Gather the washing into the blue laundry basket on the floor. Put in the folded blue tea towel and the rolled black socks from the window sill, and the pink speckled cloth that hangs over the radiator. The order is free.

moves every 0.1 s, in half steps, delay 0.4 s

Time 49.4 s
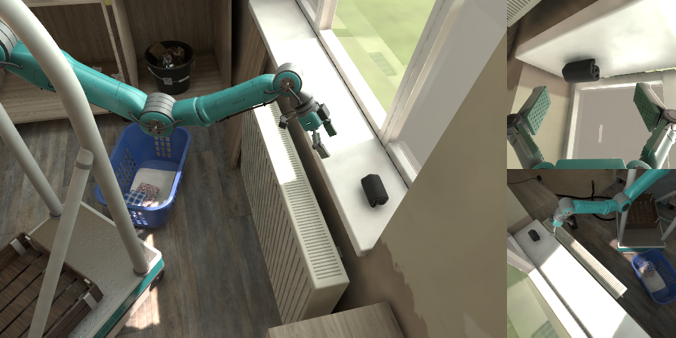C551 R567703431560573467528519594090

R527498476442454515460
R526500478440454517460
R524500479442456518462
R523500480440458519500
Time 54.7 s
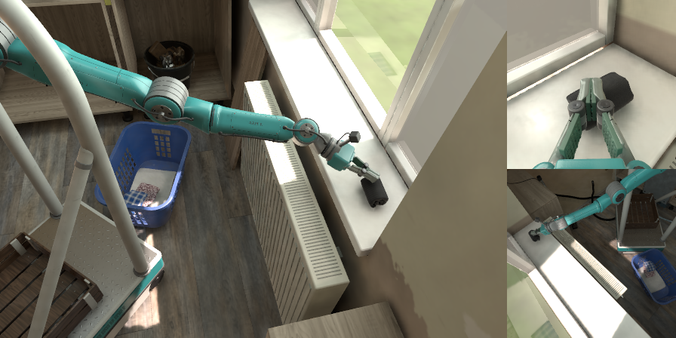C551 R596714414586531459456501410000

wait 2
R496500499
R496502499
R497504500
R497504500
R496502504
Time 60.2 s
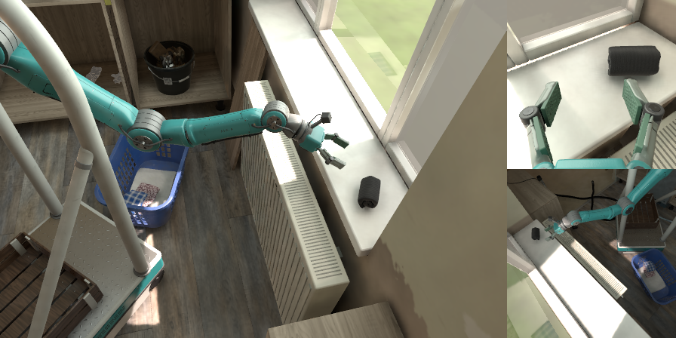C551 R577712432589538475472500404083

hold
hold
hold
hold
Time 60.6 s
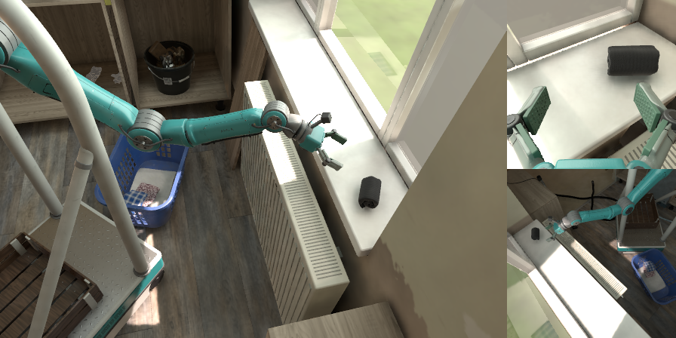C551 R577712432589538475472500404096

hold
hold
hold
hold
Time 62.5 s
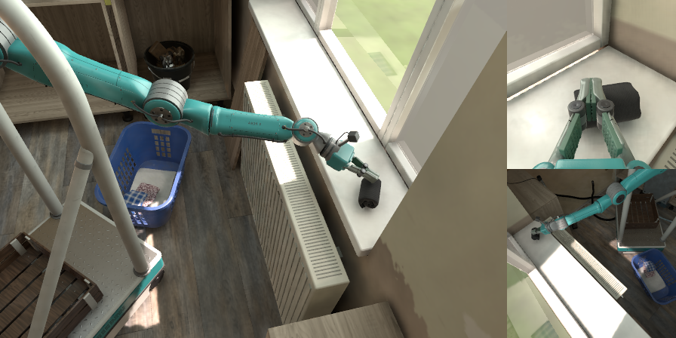C551 R595713413585528456454499411000

R484502504
R480502506
R479502507
R479502507
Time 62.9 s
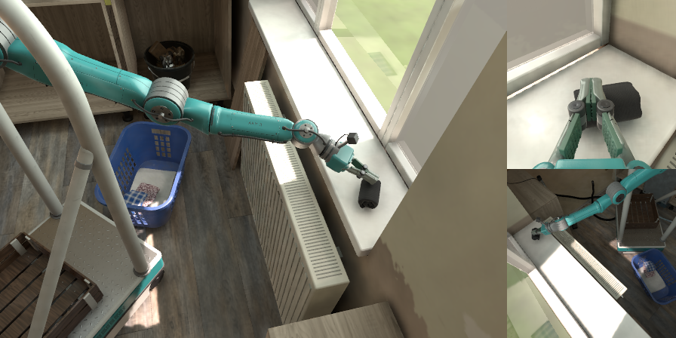C551 R595714413585528456454500411000

R482500507
R487500504
hold
hold
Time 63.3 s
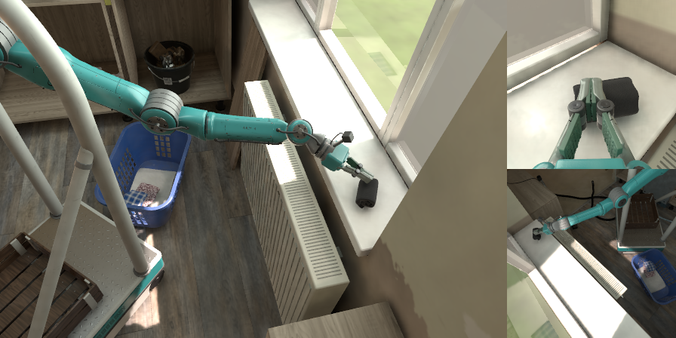C551 R591715414585529456454500411000

hold
hold
hold
hold
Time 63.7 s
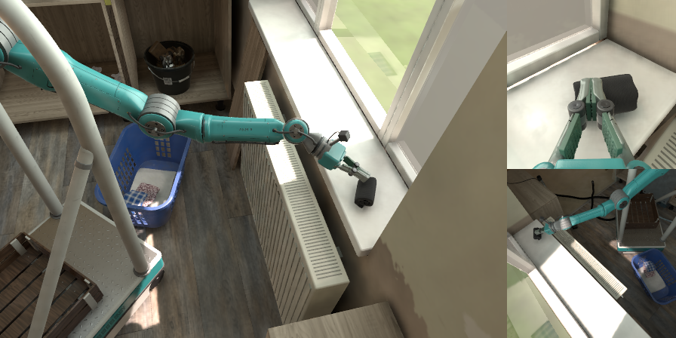C551 R590714415585529456454500411000

hold
hold
hold
hold
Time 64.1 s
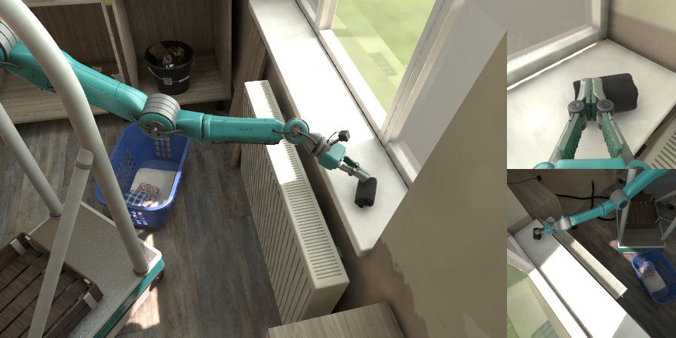C551 R590715415585529456454500411000

hold
hold
hold
hold
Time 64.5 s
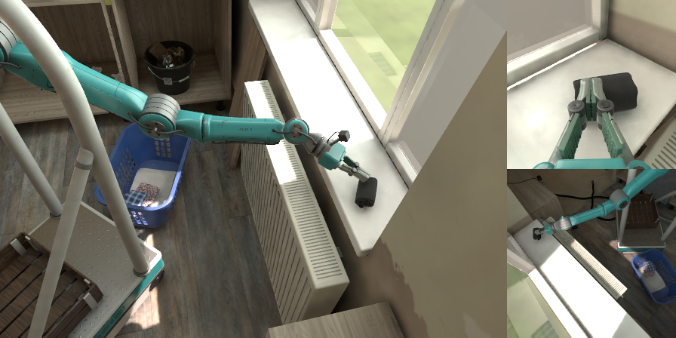C551 R590715415585529456454500411000

hold
hold
hold
hold
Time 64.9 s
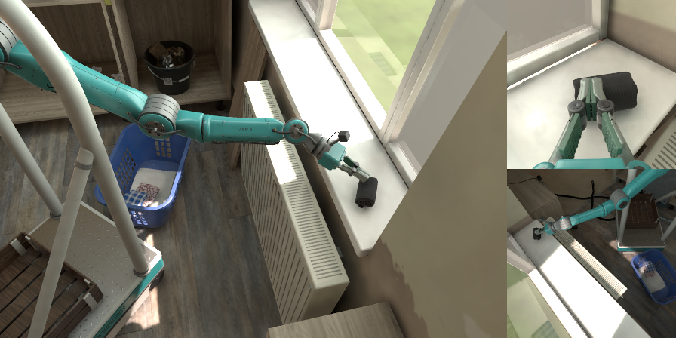C551 R590715415585529456454500411000

R494500500
R490504501
R484506504
R480508506
R480504506
R480504506
R482506504
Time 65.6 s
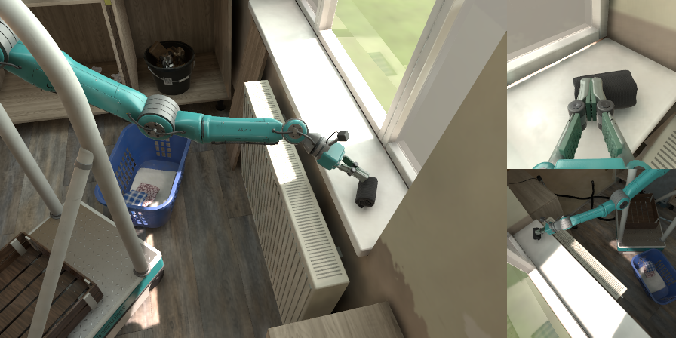C551 R589715415585529456454500411000

R482504504
R483502503
R484500504
R484496504
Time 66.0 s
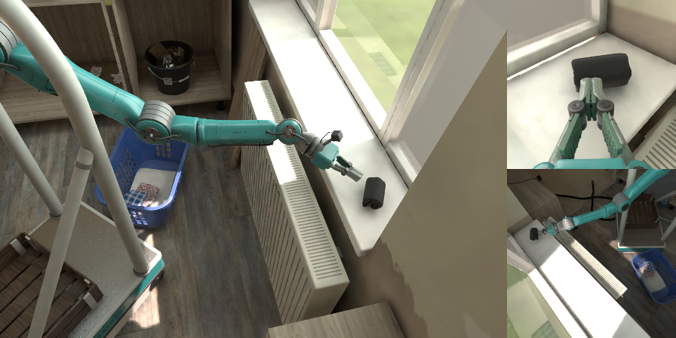C551 R585717417585529456454500411000

R482494504
R482490501
R479492501501502501500
R475494500503504503500
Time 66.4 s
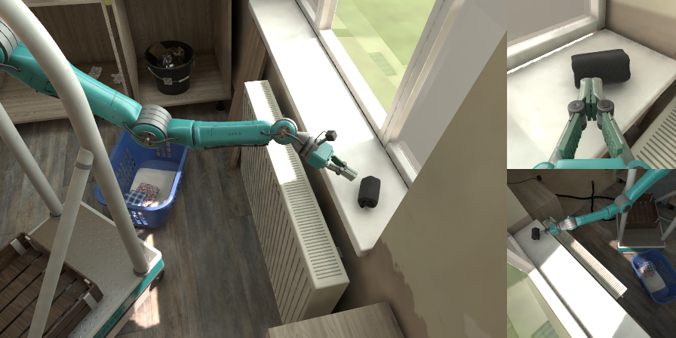C551 R581718418585529456454500411000

R473498498503506506540
R480500497504506507540
R492500497504504504540
R497500497501502501540
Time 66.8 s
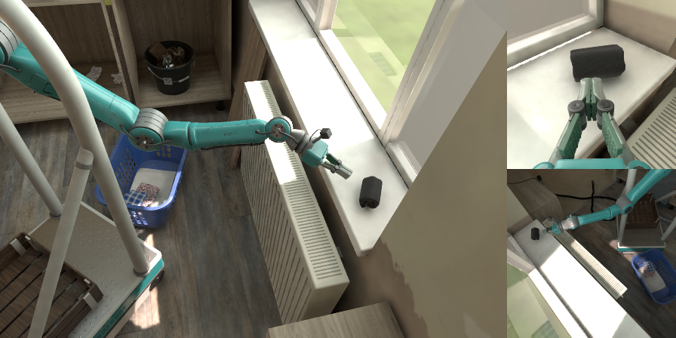C551 R577717419585530456454500411000

R499500499500502500540
R499498499500500500540
R499498499500500500540
R499498499500500500540
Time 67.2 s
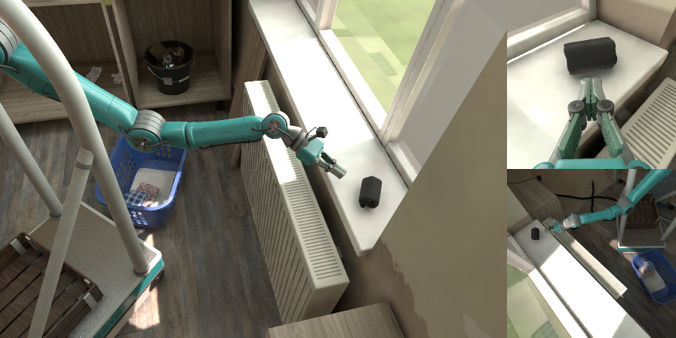C551 R573717419582534453450500413000

R499498499500500500533
hold
hold
hold
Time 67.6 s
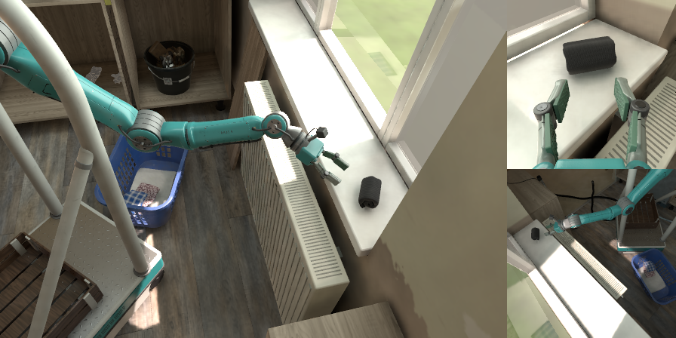C551 R573717419581534453450500413063

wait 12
R513504493
R528508483499502499500
R543512475497502497500
R548516472
R544516473500502497500
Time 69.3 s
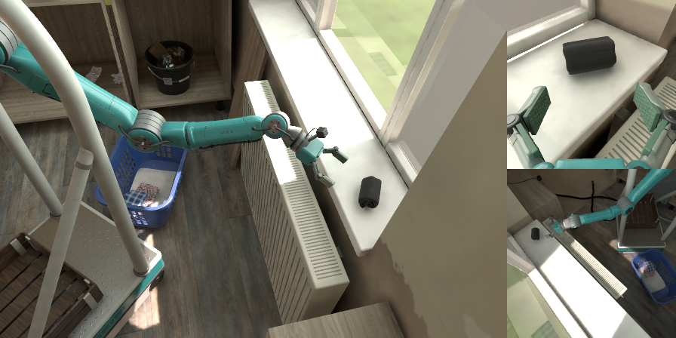C551 R573717419581534453450500413096

R536512476
R526508483
R514504489
R506502494
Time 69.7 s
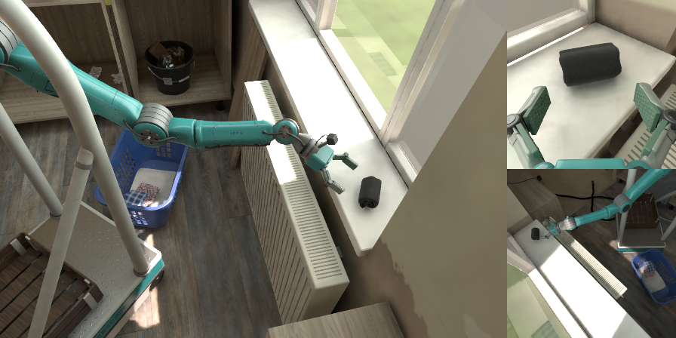C551 R582720414581533452449499414096

hold
hold
hold
hold
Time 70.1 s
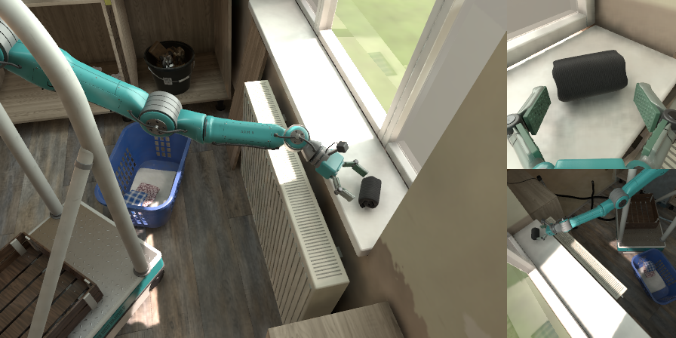C551 R589723410581532451448500415096

R503498497
R509498494
R510498493
R507500496
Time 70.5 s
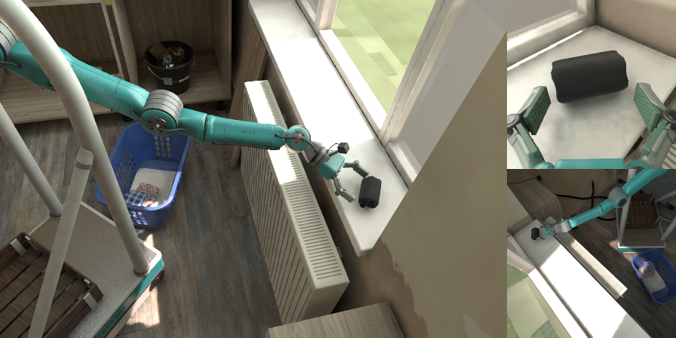C551 R589723410581532451448500414096

R503500497
R501498499
hold
R497498497500500500500
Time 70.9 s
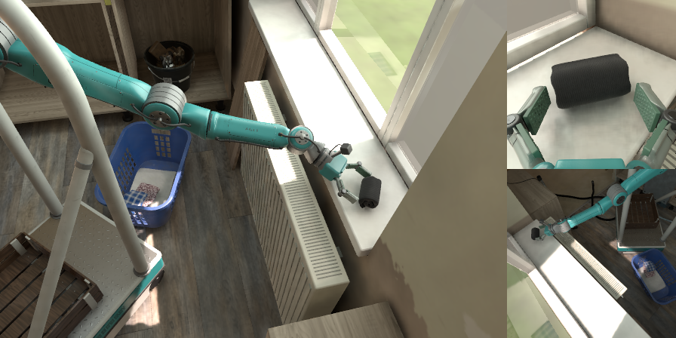C551 R591723409581532451448500414096

hold
R499496499500500500485
R497496500
hold
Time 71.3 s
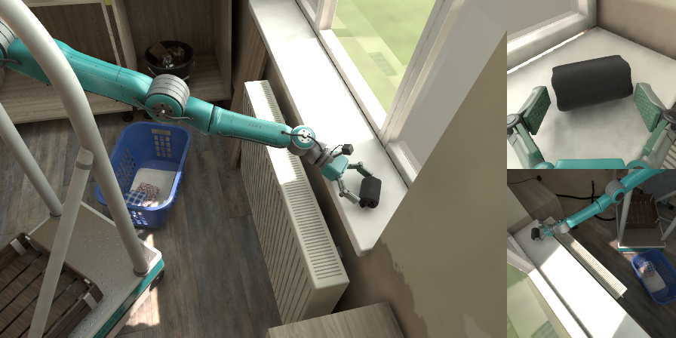C551 R592723409581532451448500414096

hold
hold
hold
hold
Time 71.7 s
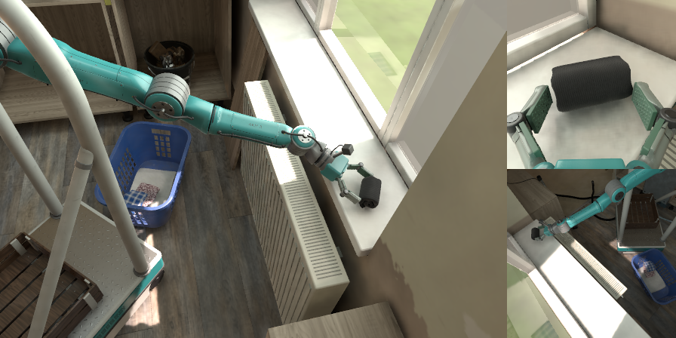C551 R592723409581532451448500414086

hold
hold
hold
hold
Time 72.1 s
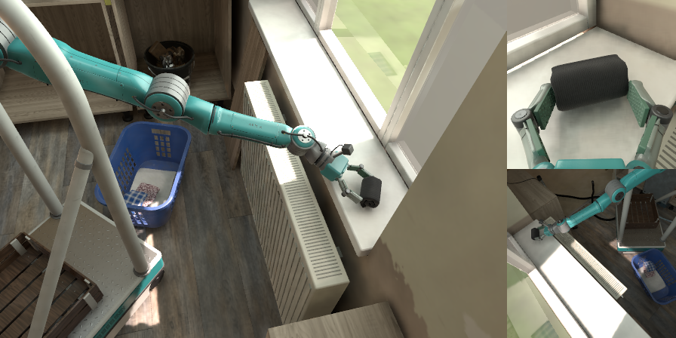C551 R592723409581532451448500414083

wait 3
R496498499
R493498501
R491498508
R490498515
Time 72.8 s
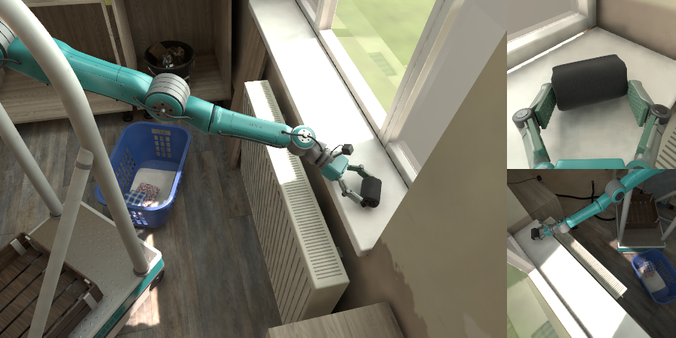C551 R592723409581532451448500414082

R489496520
R487498521
R487498521
R490498513
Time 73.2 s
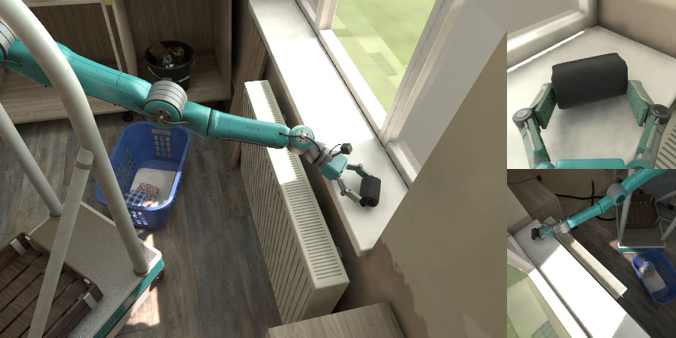C551 R591723411581532451448500414081

hold
hold
hold
hold
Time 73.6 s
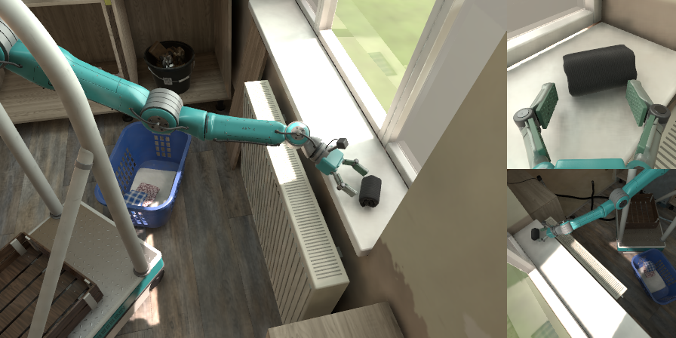C551 R589723415581532451448500414081

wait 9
R482496504500500500460
R465494507500502500460
R451494498500506500460
R446492483500512500460
R449494454500520500460
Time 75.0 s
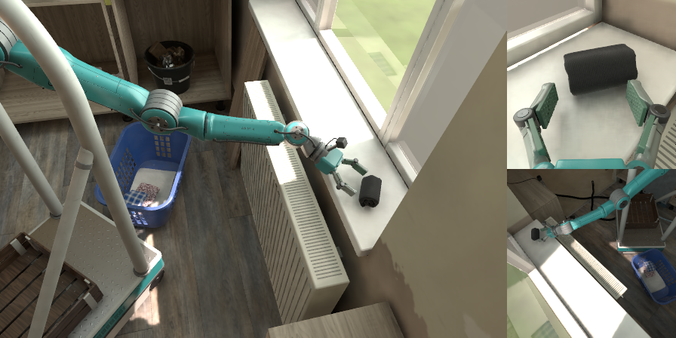C551 R589723415581532451448500414081

R458494437499524499460
R475496455499516499475
R494498480500508500500
R509500475500512500500
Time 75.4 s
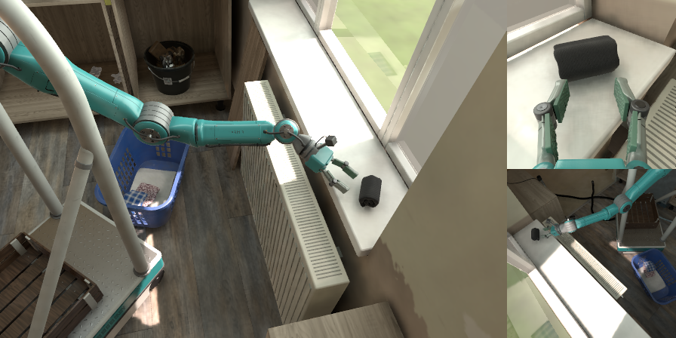C551 R578722414578532446443500418034

R520500458500516500500
R527502459500514500500
R528500472500512500500
R524500482
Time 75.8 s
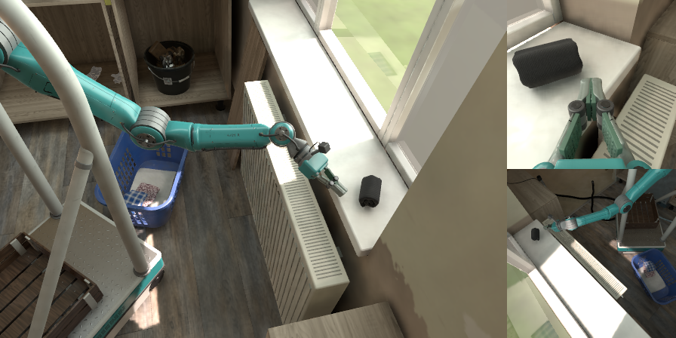C551 R574722406571532438434500425000

R516496490
R508498500
R507498507501496501500
R506498509501494501500
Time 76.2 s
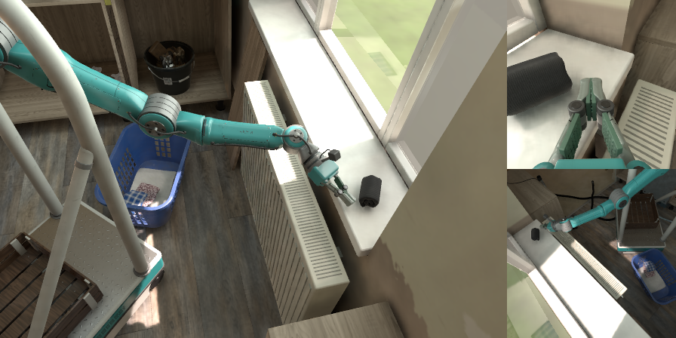C551 R579723398565531431427500431000

R501502507501492499500
R499498510501492499500
R494498511500492500500
R496494510500492500500
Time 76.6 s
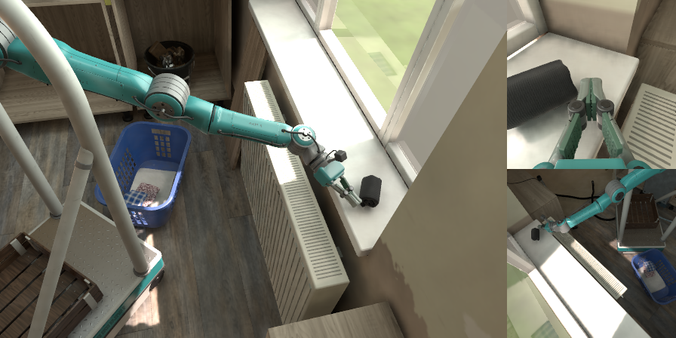C551 R583722398565531431428500431000

R494500508500492500500
R497498506
hold
hold
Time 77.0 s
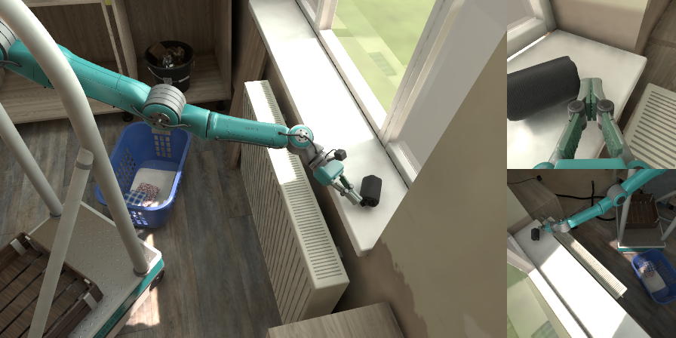C551 R583723400569532435432500427000

hold
hold
R490486499499500499500
R486474497497500497500
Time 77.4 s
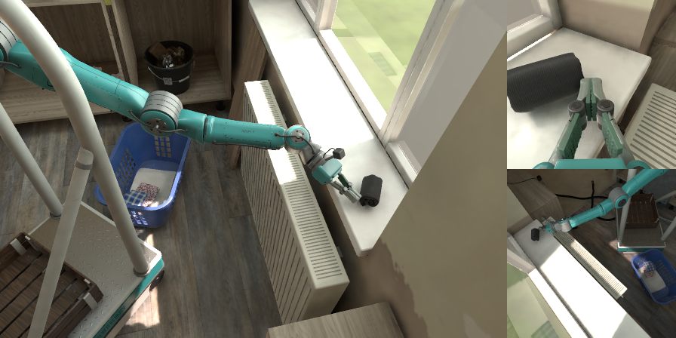C551 R583723402571532438434500425000

R490464499497500497500
R499452501497498497500
R516446507500494497500
R532448510500490497500
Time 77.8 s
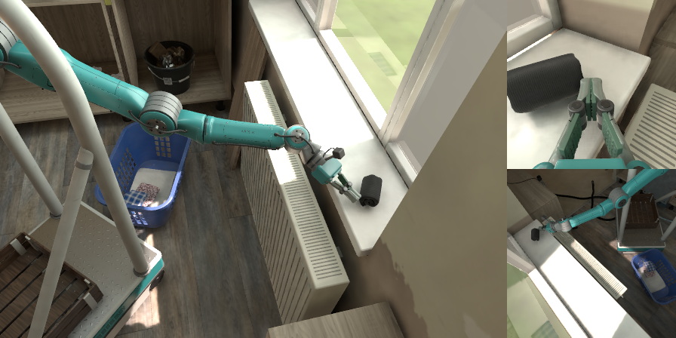C551 R582722402571531437434500425000

R542470514499486499500
R541496519500484500500
R530514516500488500500
R515522510500492500500
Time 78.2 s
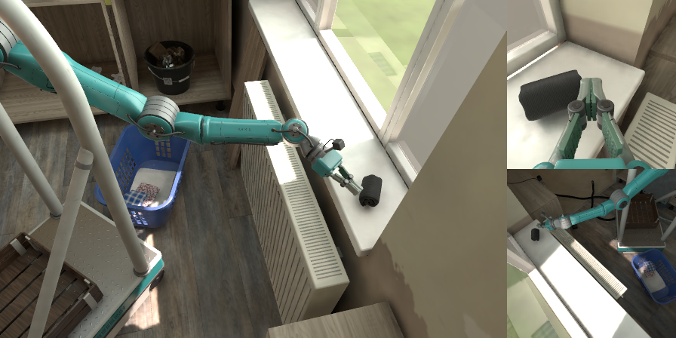C551 R583713403573529439436500423000

R504522504
R499514501
R497514500
R497514503501498501500
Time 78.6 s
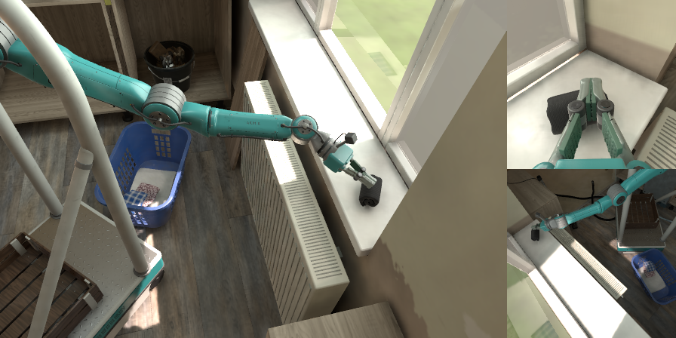C551 R591711406579528446443500418000

hold
R499508507503496503500
R500506511503494503500
R500504514501494501500
